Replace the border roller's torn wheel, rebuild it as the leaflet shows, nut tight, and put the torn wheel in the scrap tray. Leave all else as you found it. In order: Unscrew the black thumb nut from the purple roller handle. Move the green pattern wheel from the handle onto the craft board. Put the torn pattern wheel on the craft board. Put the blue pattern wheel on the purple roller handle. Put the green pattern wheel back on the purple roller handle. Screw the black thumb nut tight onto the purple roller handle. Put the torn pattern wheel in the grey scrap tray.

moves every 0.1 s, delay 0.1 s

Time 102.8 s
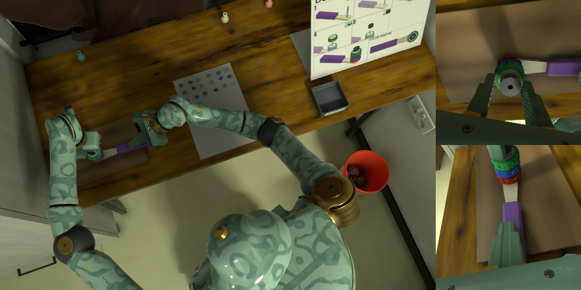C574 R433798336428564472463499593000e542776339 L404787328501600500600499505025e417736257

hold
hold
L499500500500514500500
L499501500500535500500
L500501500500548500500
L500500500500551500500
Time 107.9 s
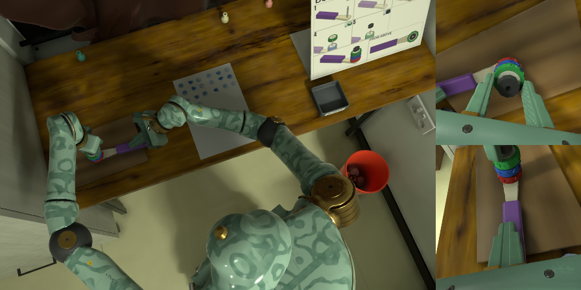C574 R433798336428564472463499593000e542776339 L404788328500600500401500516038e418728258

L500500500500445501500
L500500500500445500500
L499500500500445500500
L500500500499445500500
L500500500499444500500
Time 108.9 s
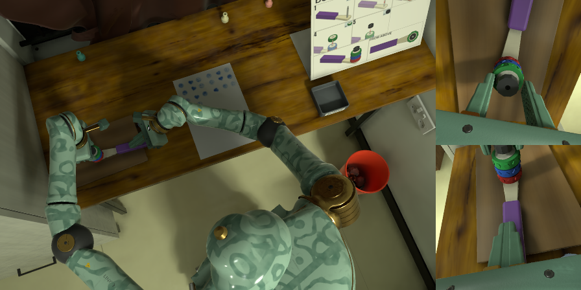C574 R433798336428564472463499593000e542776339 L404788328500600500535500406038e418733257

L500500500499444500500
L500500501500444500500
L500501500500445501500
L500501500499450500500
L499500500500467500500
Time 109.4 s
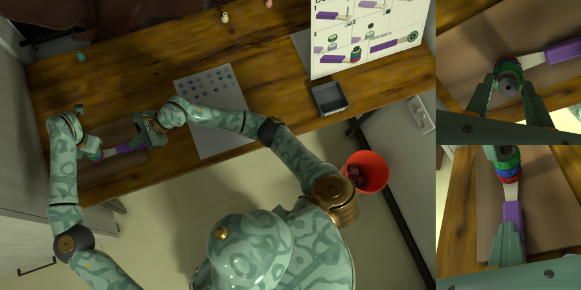C574 R433798336428564472463499593000e542776339 L404788328500600500599500483038e418736257

L498500501500485500500
hold
hold
L500500500500500500476
hold
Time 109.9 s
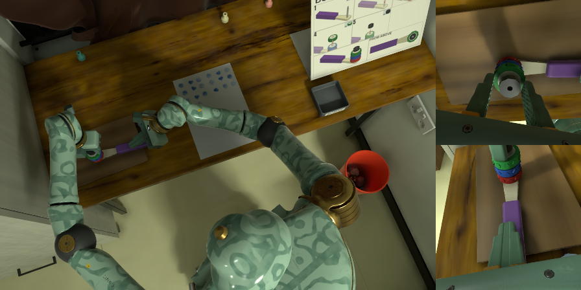C574 R433798336428564472463499593000e542776339 L404788328500600500600500505038e418736258

hold
hold
hold
L499500500500514500500
L499500500500535500500
L499500500500548500500
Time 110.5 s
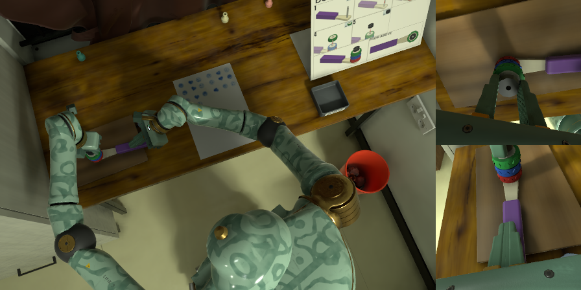C574 R433798336428564472463499593000e542776339 L404788328501600500599499490025e418736258

L499500500500552500500
L499500500500551500500
L499500500500552499500
L499500500500552499500
L500500500501553499500
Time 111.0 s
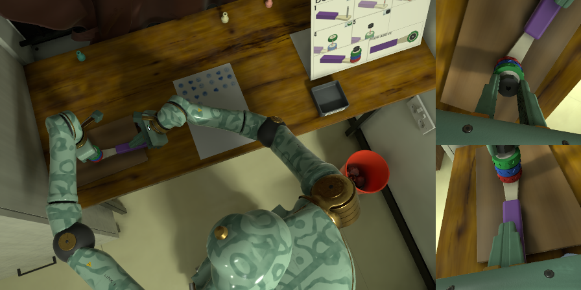C574 R433798336428564472463499593000e542776339 L404788328500600499548499412025e418733258

L500500500501552499500
L500500500500551499500
L499500500500552500500
L500500500500552500500
L500500500500552499500
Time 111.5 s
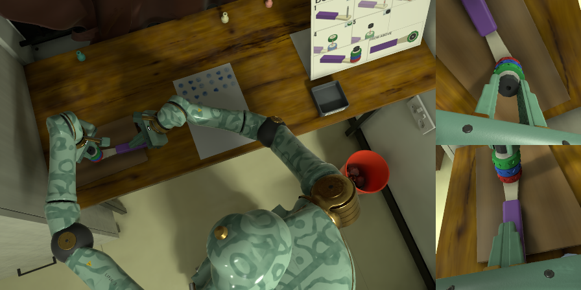C574 R433798336428564472463499593000e542776339 L404788328499600500453500411025e418731258

L500500500500553499500
L500500500500552499500
L499500500500552499500
L499500500500552500500
L500500500500551500500
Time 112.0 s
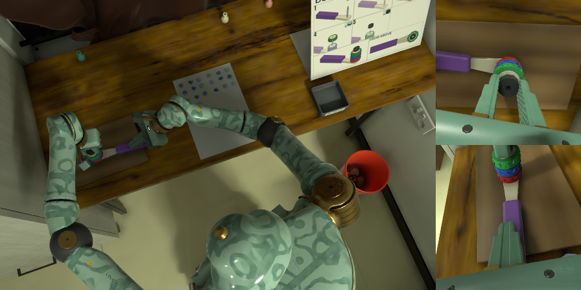C574 R433798336428564472463499593000e542776339 L404788328499600500400499490025e418729258

L500500500500552499500
L500500500500552499500
L500500500500551500500
L500500500500552500500
L500500500499552499500
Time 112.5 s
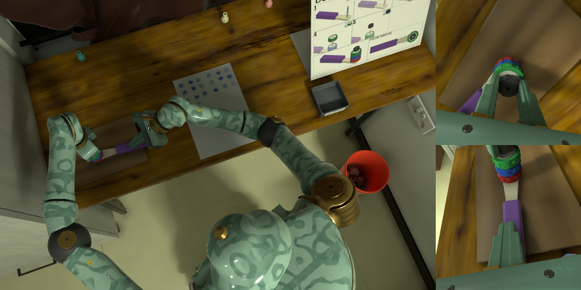C574 R433798336428564472463499593000e542776339 L404788328499600501436499577025e418727257

L500500500499552499500
L500500500500552500500
L500500500500552500500
L500500500499552500500
L500500501499552500500
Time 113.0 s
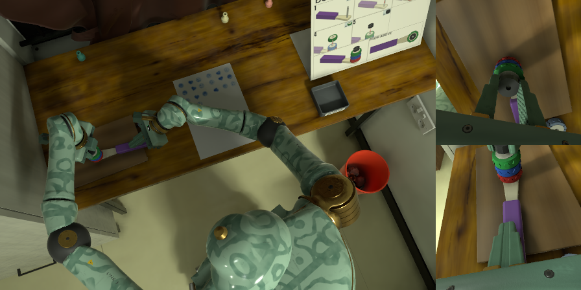C574 R433798336428564472463499593000e542776339 L404788328500600501529499596025e418726258

L500500500500538499500
L500500500500517500500
hold
hold
L500500500500500500513
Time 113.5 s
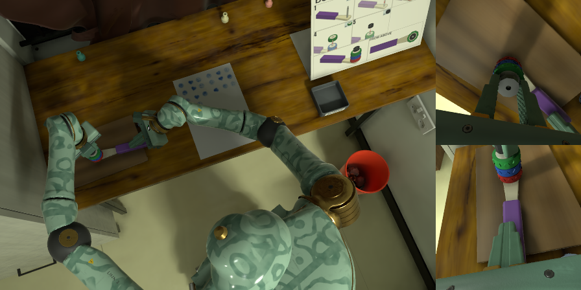C574 R433798336428564472463499593000e542776339 L404788328500600501567500574025e418725258

hold
hold
hold
L500500500499495500500
L500500500499476500500
L500500501500458500500e499506499
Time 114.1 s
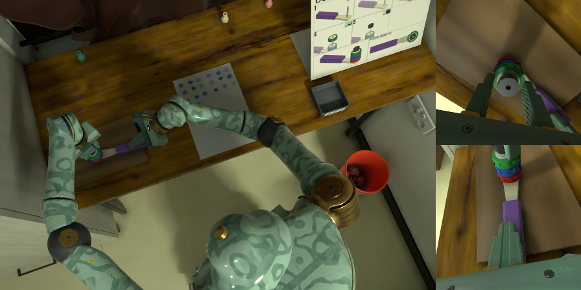C574 R433798336428564472463499593000e542776339 L404788328500600500565500576038e419725258

L499500501500450500500
L499500500500449500500
L500500500500449500500
L500501500500449500500
L499501500500449501500
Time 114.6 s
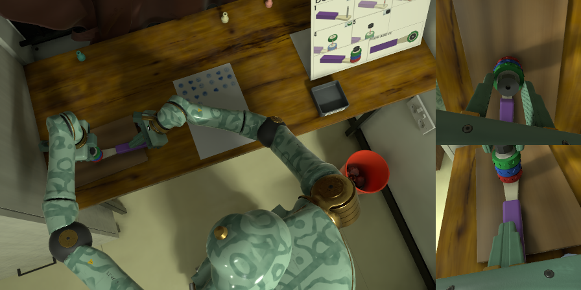C574 R433798336428564472463499593000e542776339 L404788328500600500482500598038e418727258

L499500500500448501500
L500500500500449500500
L500500500500449500500
L500500500500449500500
L500500500500449500500
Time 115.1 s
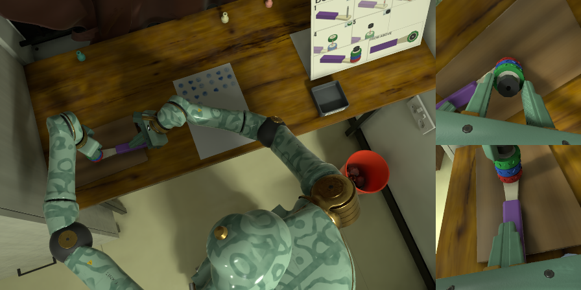C574 R433798336428564472463499593000e542776339 L404788328500600500409500541038e418728258

L499500500500449500500
L500501500499449500500
L500501500499449501500
L500500501500450501500
L500500500500449500500
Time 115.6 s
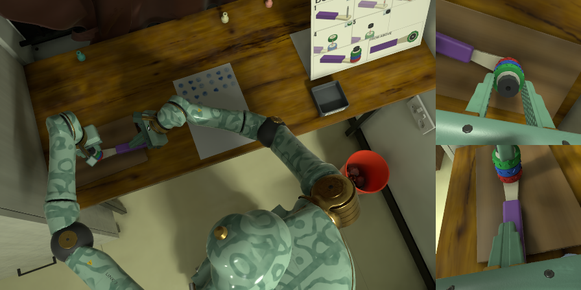C574 R433798336428564472463499593000e542776339 L404788328500600499414499448038e418730258

L500500500500448500500
L500500500500448500500
L500500500500453500500
L499500500499470500500
L498500501499487500500
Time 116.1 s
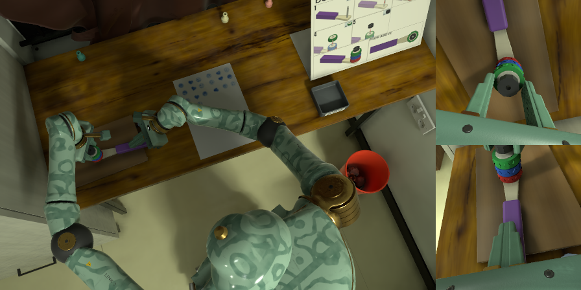C574 R433798336428564472463499593000e542776339 L404788328500600500493500400038e418731258

L499500501500496500500
hold
L500500500500500500500
L500500500500500500476
hold
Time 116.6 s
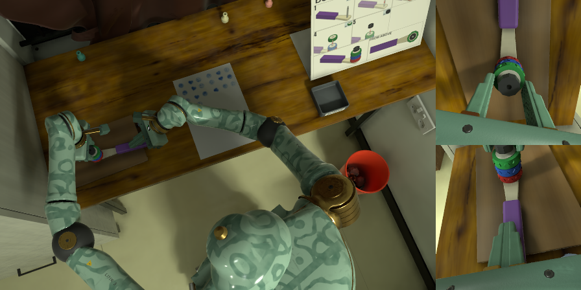C574 R433798336428564472463499593000e542776339 L404788328500600500505500400038e418732258

hold
hold
L499500500500505500500
L499500500500524500500
L499500500500542500500
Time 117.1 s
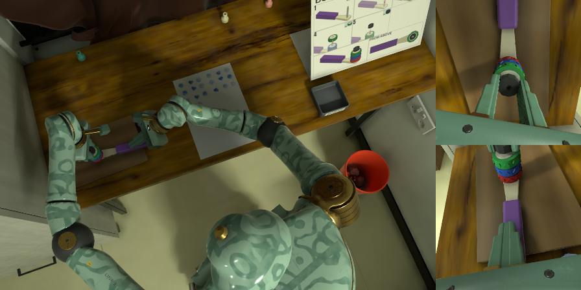C574 R433798336428564472463499593000e542776339 L404788329501600500502500400025e418732258

L500500500500550500500
L500500500500551500500
L499500500500551500500
L499500500500552500500
L499500499500551500500
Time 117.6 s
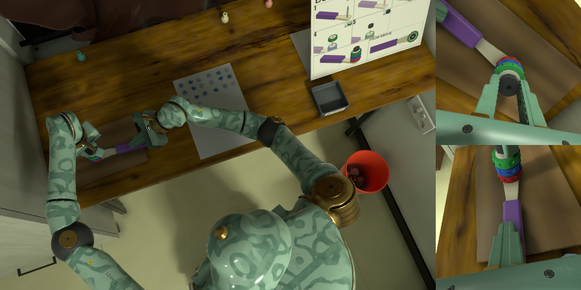C574 R433798336428564472463499593000e542776339 L404788329500600500423500436025e419730258

L499500499500551500500e498502499
L499500499500552499500
L499500500500551499500
L499500500500551499500
L499500499500551499500
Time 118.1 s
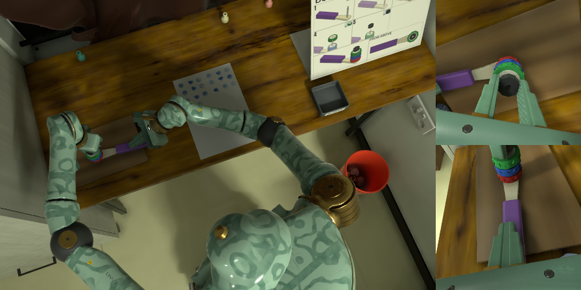C574 R433798336428564472463500593000e542776340 L404788329499600500404499527025e418729258

L498500499500552499500
L498500500500550499500
L498500500500542500500
L498500500500535500500
L498500500500528499500
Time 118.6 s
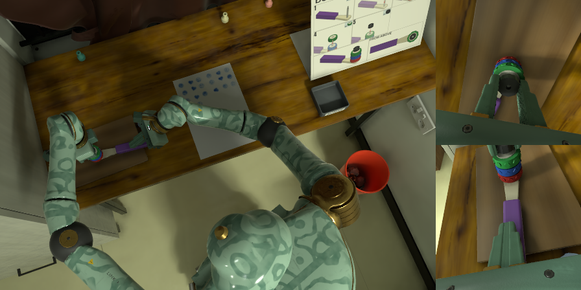C574 R433798336428564472463499593000e542776340 L404788329499600500462499593025e418728258

L498500500500522500500
L498500499500517500500
L499500499500515500500
L500500499499511500500
L501500499499507500500
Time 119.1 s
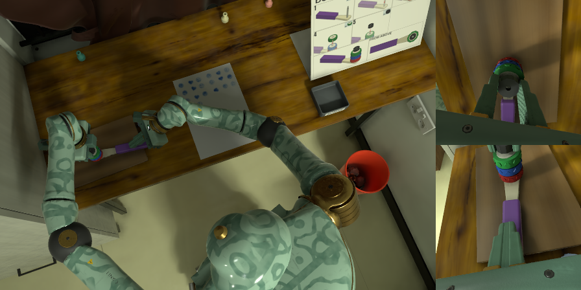C574 R433798336428564472463500593000e542776340 L403788329500600501500499600026e418727258

L501500499
hold
hold
L501500499499502500519
hold
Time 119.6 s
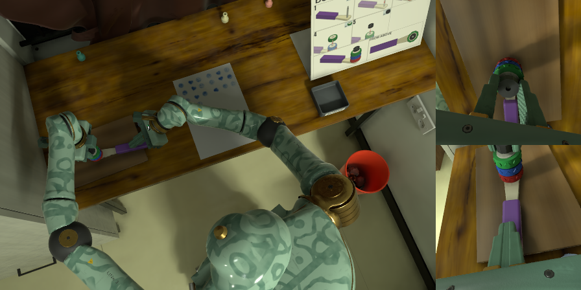C574 R433798336428564472463500593000e542776340 L403788329500600501505499600026e418727258

hold
hold
R500505500 L500498500
R500497500 L500491500
R501487503500501499500 L501483500501500500500
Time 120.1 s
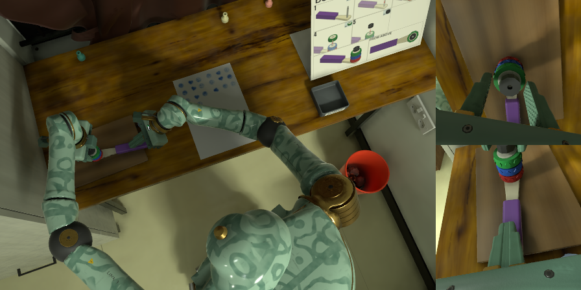C574 R433798336429564471463500593000e542776340 L404787328500600500506500600045e419727258

R504475516500503500500 L506473497505500501500
R509473528500506500500 L512467493509499503500
R512485538500508500500 L517467491513499505500
R513499542500508500540 L521470489515500506500
R510507533500506500540 L523471488516500507500
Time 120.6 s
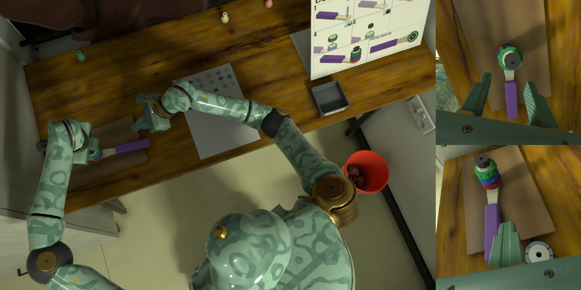C574 R437789350427564478472500596000e545771344 L409773326493599516506485599045e412718247

R506508519500504501540 L524470488517500507500
R503505509500502501532 L524470488517500506500
R501502502 L524471488516500506500
L524470488516500506500
L523471488516500506500
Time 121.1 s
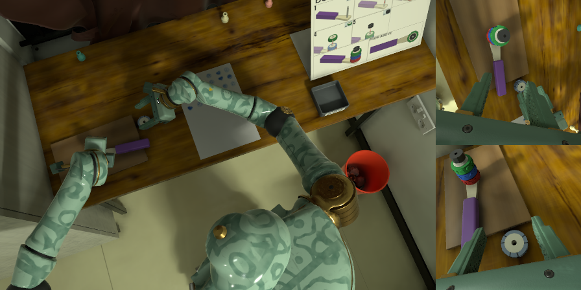C574 R439792358425564482477500597063e548771345 L421758320482589542509459591045e405713229

L522472488515500506500
L520475490513500505500
L515482492510500504500
L509489495506500503500
L504495498503500501500
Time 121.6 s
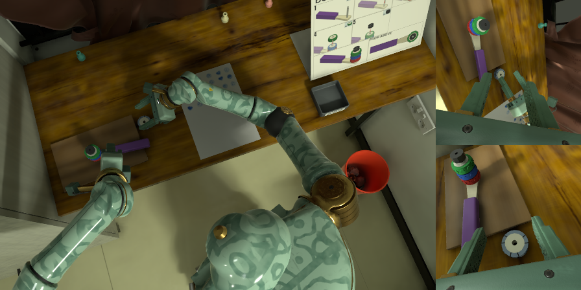C574 R439792357425564482476500597063e548772345 L432744313473571565515437576045e404709220

L501498499
hold
hold
hold
R500501500
R501507500
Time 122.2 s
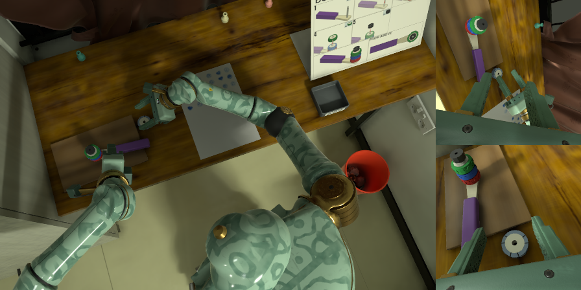C574 R439792357425564482477500597063e548772345 L432743313473570566515436575045e404709220

R501515500
R501522500
R501525500
R501519500
R500511500
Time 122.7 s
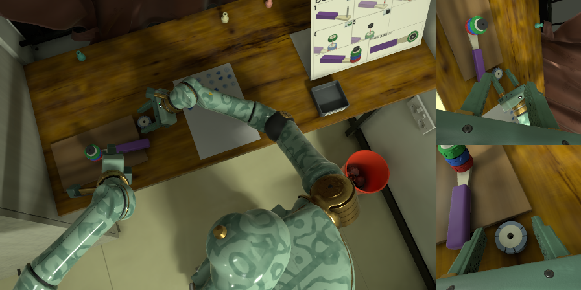C574 R439802358425564482476500597063e548775343 L432743313473570566515436575045e404709220

R500506500
hold
hold
R501499499500500499471
hold
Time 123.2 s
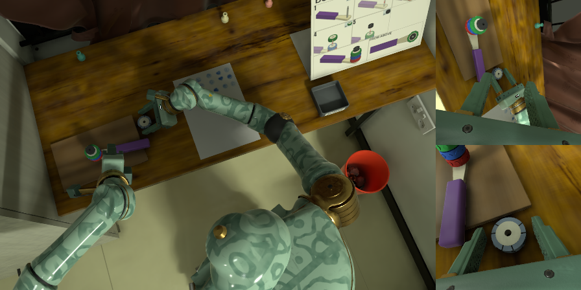C574 R439804358425564482476500597063e548776342 L432743313473570566515436575045e404709220

R500499500
hold
hold
hold
R502491500
R505483500500501501500e505498503
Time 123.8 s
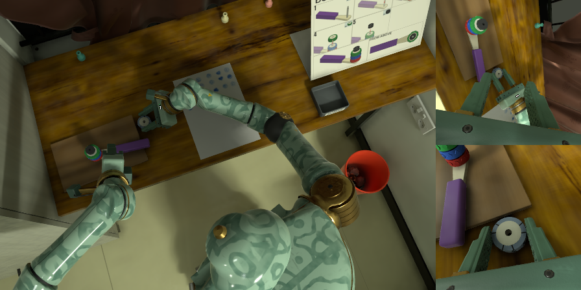C574 R439804358426564482476501597045e548776343 L432743313473570566515436575045e404709220

R520480503500503500500e521502505
R537482506500506500500
R548485508500507500500
R552489508500508500500
R553490510500509500500
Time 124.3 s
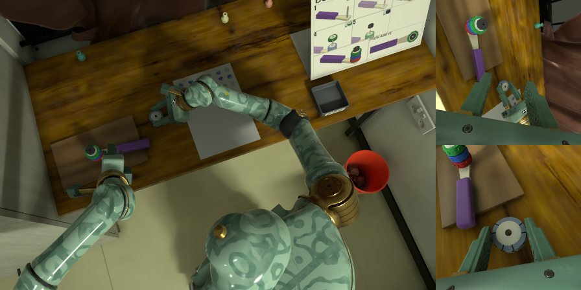C574 R450796360424564487483500599045e562777346 L432743313473570566515436575045e404709220

R553491511499510500500
R553492512499511500500
R553493513500511499500
R553493513500512499500
R553494513500513500500e550488487
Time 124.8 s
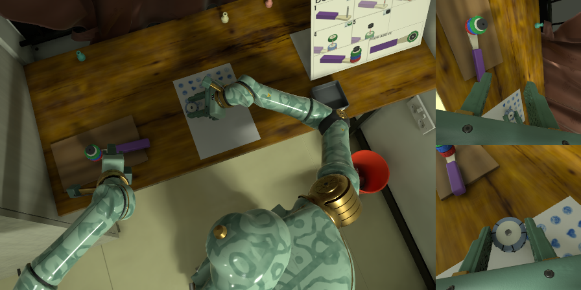C574 R482790366423564504505500600045e591775345 L432743313473570566515436575045e404709220

R554495514499514500500e551485484
R554495514499514500500e550478483
R555496514500515499500e550470481
R554497513500515499500e548462480
R548497510500514500500e538474476
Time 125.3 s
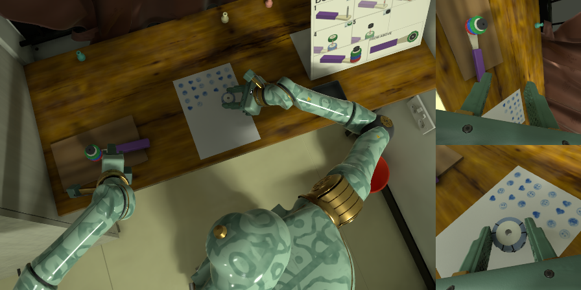C574 R509788373426564521528501596045e619764336 L432743313473570566515436575045e404709220

R543497508500513500500e527495471
R545498509500514500500e522512464
R551499509500516499500
R555499508500518499500
R557500507501519499500
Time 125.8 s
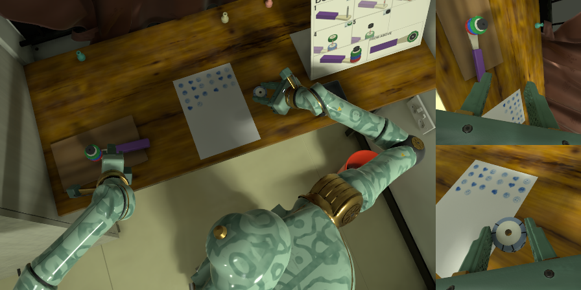C574 R535786378434564539552501586045e634762318 L432744313473570566515436575045e404709220

R558501505501520499500
R558501503500520499500
R558502501500520499500
R557503498500520500500
R555503496500519500500
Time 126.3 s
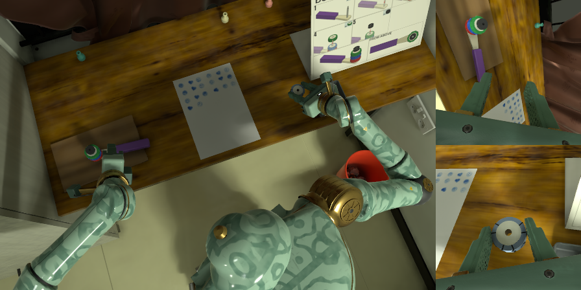C574 R568787380454564562580500560045e639770292 L432743313473570566515436575045e404709220

R552502495500518499500
R545502496500516499500
R532502497500512500500
R520502498500507500500
hold
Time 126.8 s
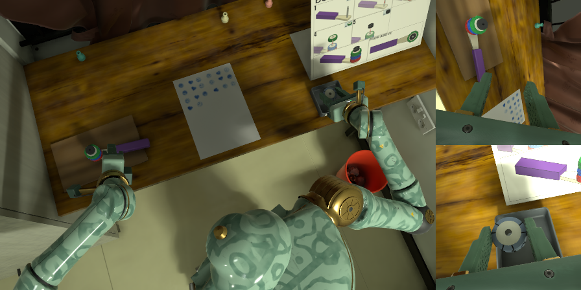C574 R593788377474564572594500534045e638773275 L432743313473570566515436575045e404709220

R502500499
hold
hold
R500500507499500500500
R501502514499501500500
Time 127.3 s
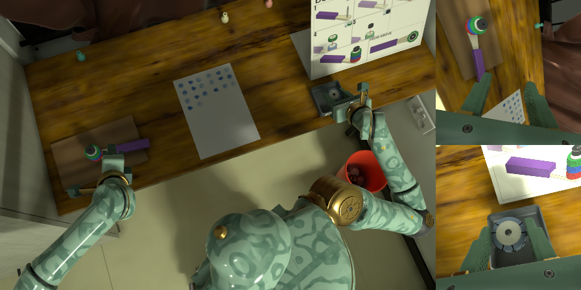C574 R595788377476564573595500532045e638773273 L432743313473570566515436575045e404709220

R501514513
R500526509
R500528504
R500524500e495506495
R500517499
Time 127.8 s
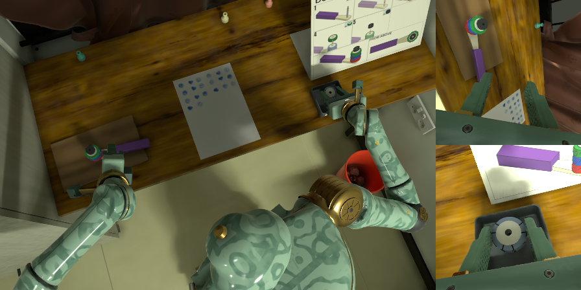C574 R595799382476565572595500531045e636777277 L432743313473570566515436575045e404709220

R501511499
R501505500
hold
hold
R500499499
R500499499500500500510
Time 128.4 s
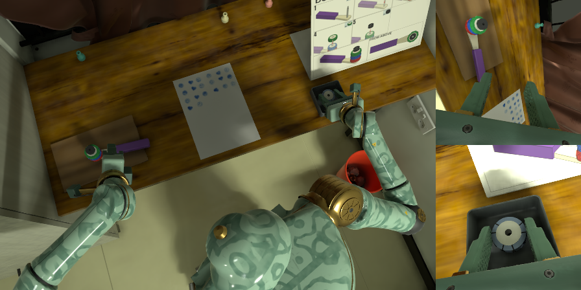C574 R595803382476565572595500531045e635778276 L432743313473570566515436575045e404709220

R500500500500500500505
R500499500
R500492500
R500484499
R500475499
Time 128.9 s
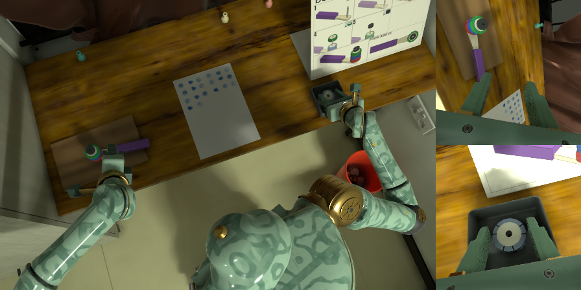C574 R595802382476565573595500531050e635777276 L432743313473570566515436575045e404709220

R500468499
R501462497
R502458495
R502453494
R502451494500500499520
